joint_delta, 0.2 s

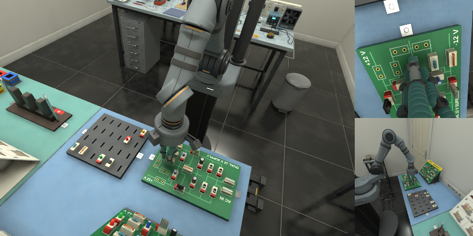R joints -35 40 26 124 -9 35 46, 492 70 850, 0 0 -100, -86 -51 0, 19. Torso joints 709. Base. Camera 843 193 1466, -65 -20 -73, -39 92 9

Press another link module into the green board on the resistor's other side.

R501500499500502500497481 B500500500
